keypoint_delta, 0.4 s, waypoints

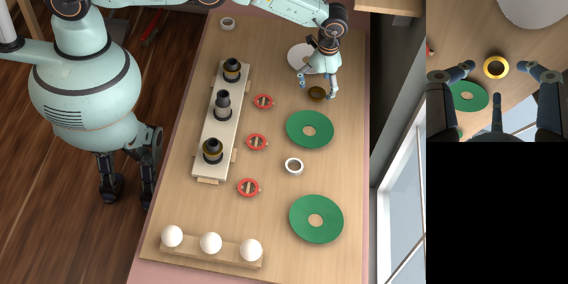R 323 1119 1025, 1 100 0, 100 -1 -7, 83, tips 0 -51 147, 41 24 147, -42 24 147. Base. Camera 1187, -1 81 59, 100 1 0

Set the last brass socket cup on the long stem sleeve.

R500500500521500499479500502t500511499i486492498m514492498
